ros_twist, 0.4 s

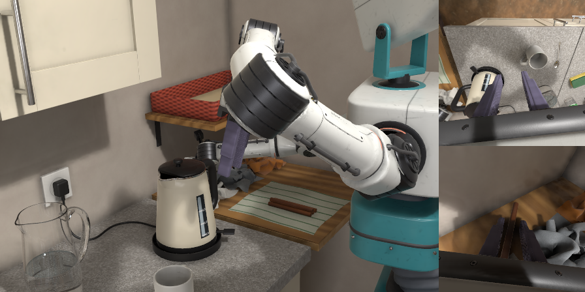R 741 -333 17, 49 -64 -59, -79 -61 0, 32. L 345 210 309, 26 0 -96, -1 100 -1, 40. Base. Camera -85 1041 672, 45 -83 -33, -88 -47 -4

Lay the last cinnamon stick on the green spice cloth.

right_twist: {linear: {x: 0.000, y: 0.000, z: 0.000}, angular: {x: 0.00, y: 0.00, z: 0.00}}
right_gripper: {position: 0.026}
left_twist: {linear: {x: 0.000, y: 0.000, z: 0.000}, angular: {x: 0.00, y: 0.00, z: 0.00}}
left_gripper: {position: 0.040}
cmd_vel: {linear: {x: 0.000, y: 0.000}, angular: {z: 0.000}}
